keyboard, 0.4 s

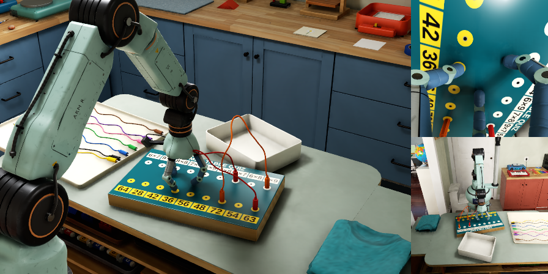R -78 817 1219, -1 100 2, 58 -1 81, 59, tips 0 -33 144, 44 21 146, -26 15 143. Base. Camera 1669, -1 49 87, 100 2 0

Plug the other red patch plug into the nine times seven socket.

> d5 s5 e1 z10 thumb 0 -10 1 index 4 3 0 middle -11 7 3
